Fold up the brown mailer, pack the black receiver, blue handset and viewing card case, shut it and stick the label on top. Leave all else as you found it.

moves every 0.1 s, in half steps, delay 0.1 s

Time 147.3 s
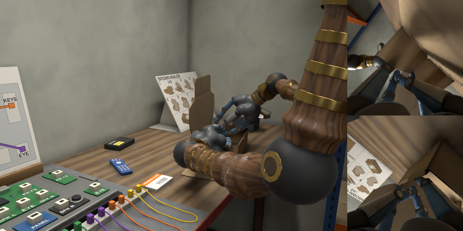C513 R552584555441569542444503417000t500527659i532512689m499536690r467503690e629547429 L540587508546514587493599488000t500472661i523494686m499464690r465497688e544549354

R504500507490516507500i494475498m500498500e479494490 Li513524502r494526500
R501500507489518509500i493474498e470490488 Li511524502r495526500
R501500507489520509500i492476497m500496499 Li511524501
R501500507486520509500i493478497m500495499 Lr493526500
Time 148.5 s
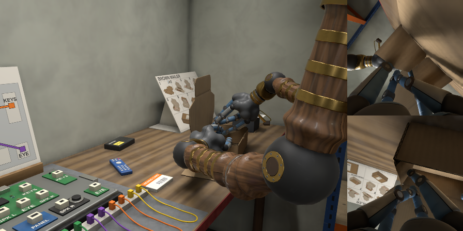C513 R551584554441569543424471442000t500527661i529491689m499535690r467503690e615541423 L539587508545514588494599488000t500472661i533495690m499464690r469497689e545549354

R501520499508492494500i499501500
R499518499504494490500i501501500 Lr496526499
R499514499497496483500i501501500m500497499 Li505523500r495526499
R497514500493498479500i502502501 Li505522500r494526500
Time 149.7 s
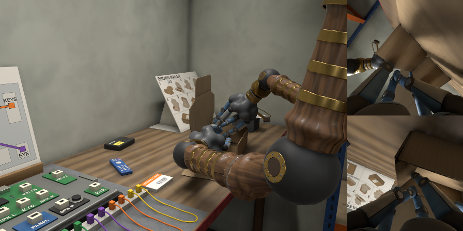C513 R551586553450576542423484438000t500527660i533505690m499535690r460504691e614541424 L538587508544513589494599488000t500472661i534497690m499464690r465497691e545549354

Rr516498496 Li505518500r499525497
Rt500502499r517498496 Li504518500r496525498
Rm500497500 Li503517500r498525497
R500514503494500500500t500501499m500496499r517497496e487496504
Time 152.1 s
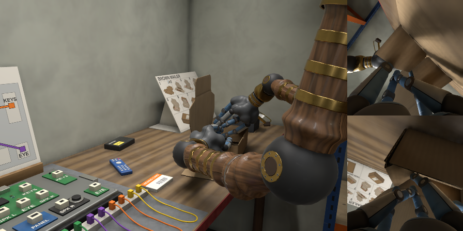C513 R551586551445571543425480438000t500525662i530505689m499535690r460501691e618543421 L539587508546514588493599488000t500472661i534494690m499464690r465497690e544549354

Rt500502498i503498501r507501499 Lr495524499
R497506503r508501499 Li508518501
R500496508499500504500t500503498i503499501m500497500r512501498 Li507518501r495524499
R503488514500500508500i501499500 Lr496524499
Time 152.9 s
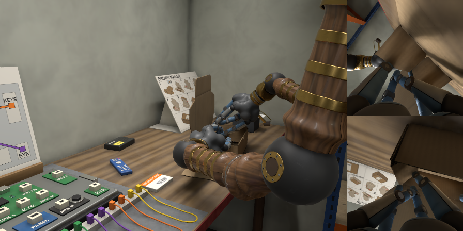C513 R551583554441568543423470444000t500527661i536505690m499536691r473503688e614541422 L539587508545514588493599488000t500472661i531494689m499464690r468496690e544549354

R499504507487516510500i497499499m500496499 Li508519501
R499504504487516510500t500500501m500497500
R499510504490512507500i498499500
R497516503493508504500t500501499m500496499
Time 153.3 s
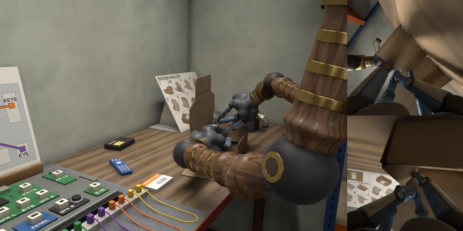C513 R551584555441568543420459457000t500527661i533505690m499536690r468503690e608538422 L539587508545514588493599488000t500472661i532495689m499464690r469496689e545549354

R501516501501500499500t500504497i498500500m500497499 Lr493525500
R503512497510490493500t500503497e516508498 Li508519501
R501510493513486490500i500499500m500497499
R500508492511486491500r502501499
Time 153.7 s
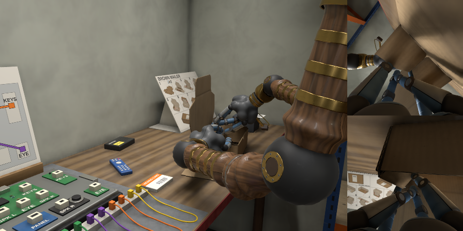C513 R551586555442568544420459457000t500528661i530507689m499536690r466503690e608538422 L539587508545514588493599488000t500472661i532495689m499464690r468496690e545549354

R499506493506490494500t500501499i502497500m500497500 Li507519501
Rm500499500r506503498
Rm500497499 Li506519501
Rt500501499m500496499r508504498 Li506519501r495526499
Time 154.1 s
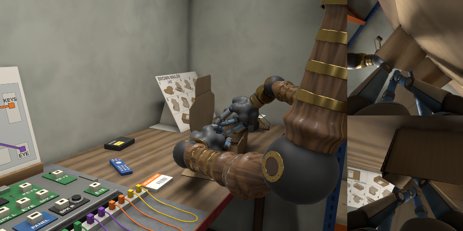C513 R551587554442569544421465450000t500527661i531506689m499537691r461501691e612540422 L539587508545514588493599488000t500472661i533495690m499464690r467496690e544549354

R499502499501498499500 Li505518500
R499502496504492493500m500498500r508505498 Li500518499r496526499
R499504493508486489500r509505498 Li497518499
R497506492510484487500t500501499m500496499 Li503518500
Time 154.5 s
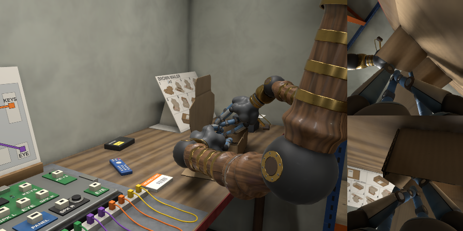C513 R551587554442569544421467448000t500527661i532505689m499536690r461501691e613540422 L539587508546515588492599488000t500472661i535495691m499464690r465496690e544549354

R494506489510484487500i500498500r515507496 Li497518498r498526498
R494506486510484484500t500500499r517508496 Li498518498r500525498
R493506485508482483500r519510495e514508503 Li504518499
R491506486506484486500t500504496i499499500m500498500r522511495e509504503 Li508517500r500525498
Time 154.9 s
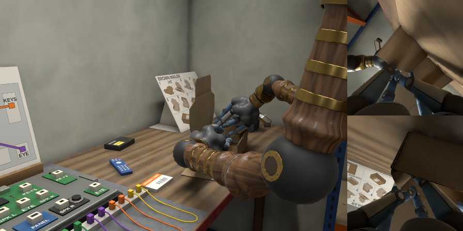C513 R552587553445571544424480438000t500527661i531505689m499535690r457498691e618543422 L539587508546515588492599488000t500472661i530495690m499464690r465496690e544549354

R491506486503486489500t500503497r525512494 Li509517500r501525498
R490506485501488490500r527513493 Li508517499
R491508486501490490500i501500501r527516493 Li508517499
R491508486i501501501r529518493 Lr499526498
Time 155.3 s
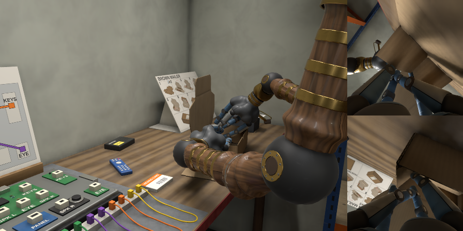C513 R552587552448574543428488432000t500527660i531504689m499537691r455492692e620543423 L539587508545515588492599487000t500472661i531495690m499464690r468496690e544549354

R490508487499492496500i501501500r531520492 Li513517501
Ri503500500r532521491 Li514517502
Rr534523490 Li516517502r494526500
R490508487i501499500r535524489 Li517517503r493526500
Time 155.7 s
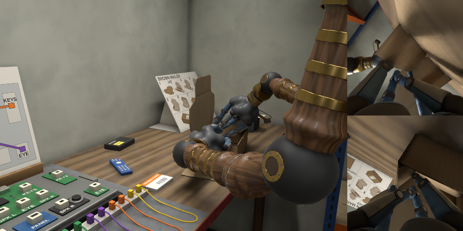C513 R552587552449574543428491431000t500527660i532506690m499537691r455492692e620543423 L539587508545514588493599488000t500472661i528495687m499464690r473496688e544549354

Rr537525488 Li518517503r492526500
Ri499499500r539526487 Li518517503
Ri498499500r541526486 Lr492526499
Rr543527484 Li515517502
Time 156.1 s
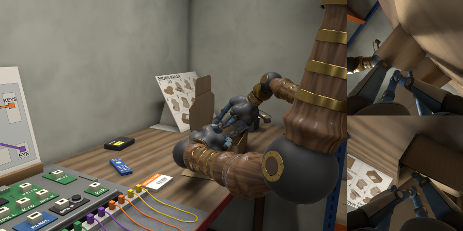C513 R552587552449574544428491431000t500527660i533506690m499537691r457494691e620543423 L539587508545514588493599488000t500472661i534495689m499464690r470496689e544549354

R490508485496494499500r540527485 Li514517502
R491508489492500506500r541528483 Li513517502r492526500
R491508494487508513500r542528482 Li511517502
R499500510486516517500r496498502e469488497 Li507518501
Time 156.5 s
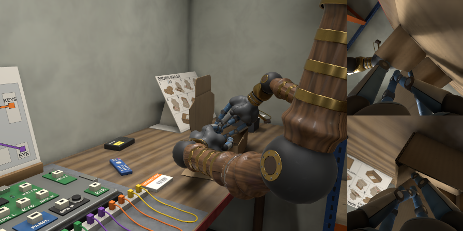C513 R551587551447574542428487432000t500527660i532506690m499537691r486519682e620543423 L539587508546514588493599488000t500472661i539494690m499464690r470497689e544549354

R499498513485518519500m500497499r481485509 Li504519500r492526500
R503498514487520518500r480484509 Li502519500
R502496513487520518500r484488506 Li501519500
R501488510490514513500i500499500r493495503 Li500519500r495526499
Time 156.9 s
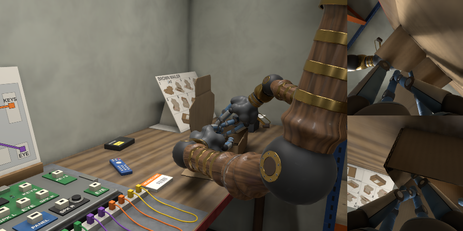C513 R550587553443570543422470445000t500527660i532506690m499536690r478511686e614541422 L539587508546514588493599488000t500472661i539494690m499464690r466496690e544549354

R506484511m500499499r491495503 Li498519500
R504488507507494496500r490494503e504502504 Li496518499
R500494497517482489500r494495502e527512501 Li496518499r497526498
R503500491521476484500m500498500r498497501 Li494518498
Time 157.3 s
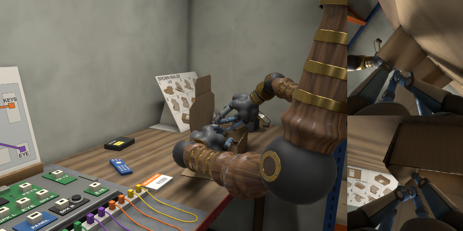C513 R551584555441569543422465449000t500528659i532506690m499536690r469506689e612540422 L539587508546514588493599488000t500472661i537495691m499464690r464496691e544549354

R503504491520474483500t500496504i500499499m500497500r501499500 Li494518498r499526498
R500508492517474480500t500502499
R503512491514476477500i501498500m500498500e524510513
R503512491505480474500i503497501 Li497518499r499526498
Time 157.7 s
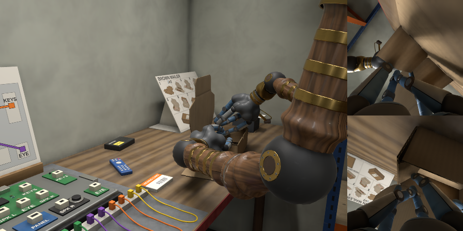C513 R551584552443570542430485430000t500527661i530507688m499535690r467503690e621544424 L540587508546514587492599488000t500472661i533495690m499464690r466497690e544549354

R501510493497484469500t500501499m500498500
R501510496494486466500 Lr500526498
R501510496494486466500m500496499 Li497518498
R503510494493486465500t500501499i503496501
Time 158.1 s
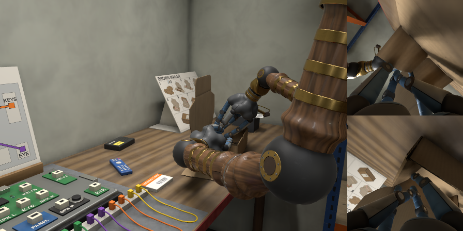C513 R552586550454582535439500421000t500528660i530507688m499537691r468503690e618543428 L540587508546514587492599488000t500472661i533495690m499464690r467497689e544549354

R503508494491488466500e446474523 Li497518498
R501508496491490466500t500500499e446472523 Li497518499
R500508494491490466500i501497501m500498500e454472524 Li499518499r498526499
R501508496493488465500t500502498
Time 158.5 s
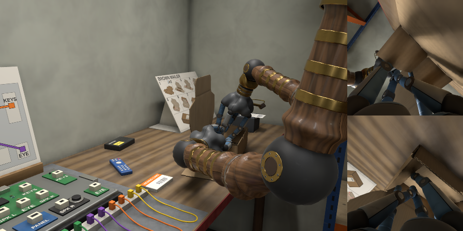C513 R553589548474593526448509415000t500527660i531505689m499535690r468503690e607537434 L539587508546514588493599488000t500472661i531495689m499464690r469497689e544549354

R501510496493488465500t500503497i502497501m500497499 Li497518499
R503510494490488465500i503497501 Li496518499r499526498
R501510496491490466500t500503498 Lr498526498
R504514504497494477500i503498501m500498500 Li497518499
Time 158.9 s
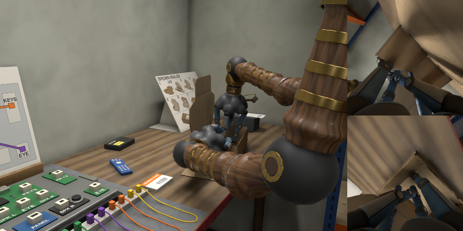C513 R554591546498598518460516410000t500528660i531504690m499535690r468503690e599532440 L539587508546514588493599488000t500472661i532495689m499464690r467496690e544549354

R506520511i504499501r499500500 Lr499526498
R507518515t500501499i505499501m500498500
R506510514m500496499 Li497518499
R506506514i505499501r500499500
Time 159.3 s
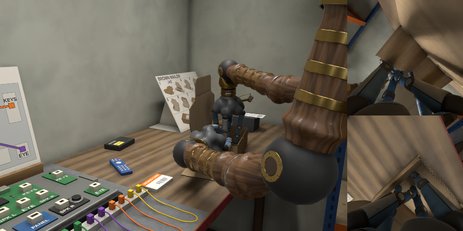C513 R556594548507598517464518409000t500528660i534504690m499537691r468504690e597530444 L539587508546514588493599488000t500472661i532495689m499464690r468497689e544549354

R506506514499500501500t500500499i504499500
R504504510i503499500m500498500 Lr498526499
Rt500502498
Ri497498499m500497499r500497500
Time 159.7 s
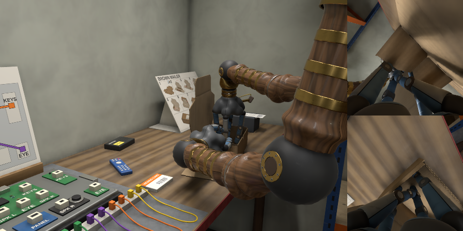C513 R556595550506599516464517408000t500527660i537506690m499536690r468506690e596529446 L539587508546514588493599488000t500472661i533495690m499464690r468496690e544549354

Rr500496500 Li495518498r499526498
Ri496497499 Lr500526498
R504502510503500500500m500499500 Lr499526498
R507502515504500499500i497497499r500495500 Lr500526498
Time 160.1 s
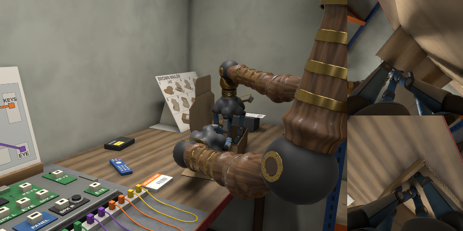C513 R556595550506599516464517408000t500528660i535506690m499535690r468506690e596529446 L539587508546514588493599488000t500472661i532495689m499464690r467497690e544549354

R507502518506500497500i496496499
R509500520i496495499r500492500e496498501
R509500517504500499500i495493499m500497499
Rm501496499r500490500 Li497518499r500525498
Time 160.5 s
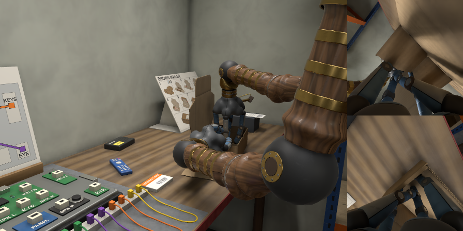C513 R557595552507598517464519409000t500528660i535511689m499537690r468510689e596529446 L539587508546514588493599488000t500472661i532495689m499464690r468497690e544549354

Rr500489500
Ri495490500m500498500r500488500
Ri495489500r502487500
Ri495488500m500498500r503486500
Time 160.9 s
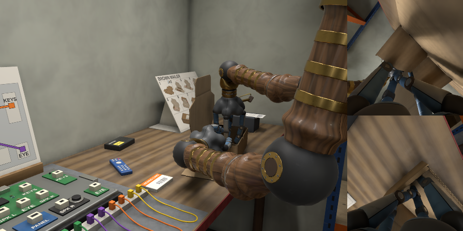C513 R557595553507598518465519408000t500528660i534511689m499537690r467511689e596529446 L539587508546514588493599488000t500472661i533495690m499464690r469497689e544549354

Ri494487500m500496499
Ri494486499m500495499r503485500 Li495518499
R506500511506502500500i494485499r502484500 Lr498525498
R504498507511502497500i494484499m500497499r502483500 Li495518499
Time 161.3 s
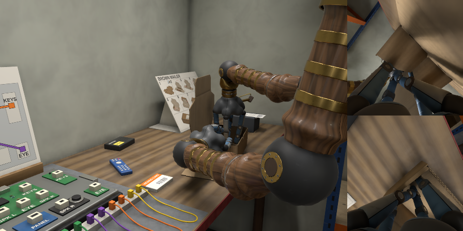C513 R557595553508598518465519409000t500528660i534511690m499536690r468510689e596529447 L539587508546514588493599488000t500472661i534495690m499464690r468497689e544549354

R503496506520500494500i494483499r502482500 Li490517497
R504494507524500493500i495483499m501497499r503481500 Li488517496r500525498
R506494511523502491500t500501499i496482499m501497499r502480499 Li498516498r498525499
R507498515517502494500i497482499r500479500 Li505515500
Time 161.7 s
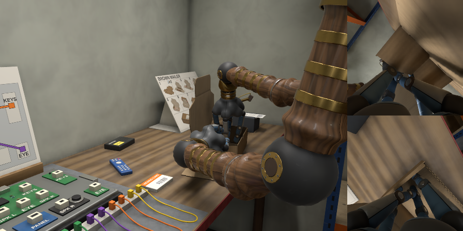C513 R557594552511595528465530411000t500528660i532508690m499535690r468508690e599532442 L539587508545514588492599488000t500472661i521498688m499464690r469497689e544549354

Rm500497499 Li509513501
Ri497481499r499478499 Li509513501r499525499
R510498515i496481499m501493499r499477499 Li510512501
Rr500476499 Li511512501
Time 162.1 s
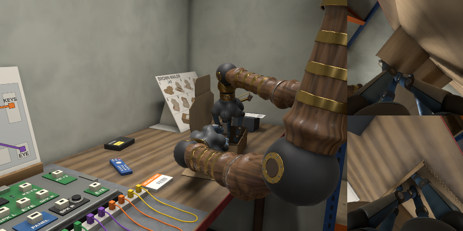C513 R557594552512594531466533412000t500528660i532508690m499534689r470507690e600533441 L539587508545514588493599488000t500472661i523498688m499464690r467497690e545549354

Ri496481498m500496499 Li511511500r500525498
Rt500501498i498481499m500496499r498476499 Li511511500r499525498
Ri497482498m500497499 Li512510500r498525498
Rm500501500r496480498 Li511511500
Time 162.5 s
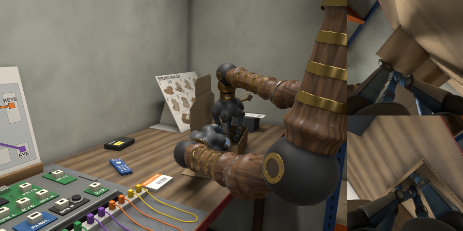C513 R557594552512594531466534412000t500527660i531503689m499534689r472502689e600533441 L539587509545514588493599488000t500472661i525496687m499464690r472496689e545549354

Rm500502500 Li509511501r493525500
Ri497487499m500503500r496481498 Li512511502r493525500
Ri496487498m500503501r496482498 Li511510503r492525500
Ri496488499m500503501r500483497 Li513510503r491526500
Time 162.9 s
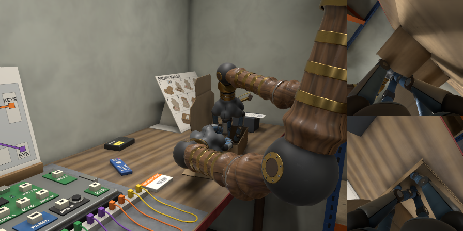C513 R557594552513594532466534412000t500528659i531502689m499536689r468501689e600533441 L539587508545514588493599488000t500472661i529496686m499464690r472496688e545549354

Rt500501499i496489499 Li509510503r490526501
R509504514m500501500r499483499 L506532491i510510503r490526501
R509510514i499490500m500499500r499484500 L507532493i506510502r491526500
R509516514t500502499r500484500 L508532494r493526499
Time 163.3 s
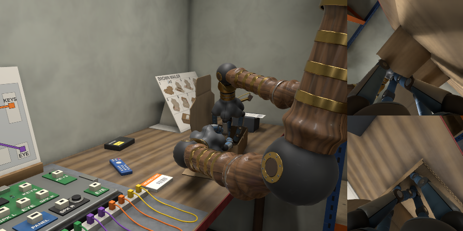C513 R557594552513594531466534412000t500528659i530502689m499536690r467501687e600533441 L539587508545514588493599488000t500472661i535495689m499464690r466496691e545549354

R509524514i499491500m500499501r500485500 L510532496i501510501
R510526515i499493500m500498500r499487500 Li500510501r496526498
Rt500501499i500494500m499495499r499488501 Li498510500r497526498
Rt500501498i498495499m498497499r499489501 Li503510501r496526498
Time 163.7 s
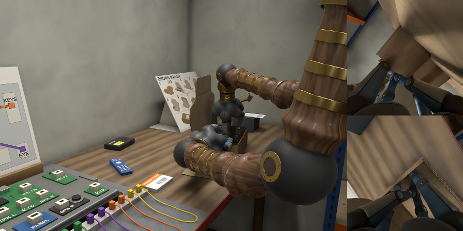C513 R556594552512594531466534412000t500527660i531500690m501533690r470499687e600533441 L539587508545514588493599488000t500472661i536495690m499464690r464496691e544549354

Ri497496499r500490500 Li502511501r498526498
Ri499497499m498497499r501491500 Lr496526498
Ri501497500m498497499r501492500 Li497511500r499526497
Rt500500499i501498500m498496499r500492500 Li493511499r496526497
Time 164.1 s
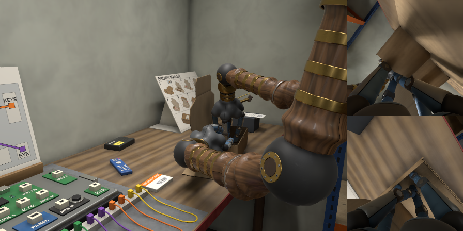C513 R556594552512594531466534412000t500527660i530501689m500531689r471500688e600533441 L539587508545515588493599487000t500472661i541495691m499464690r464496691e544549354

R513522515t500501499i501499500m497496499r497493501 Li492511498r499526497
Rt500500499i501500500r496493501 Li492511498r497526497
Rt500501498i502500500r495493502 Lr495526497
Rt500500499r494492502 Lr497525497
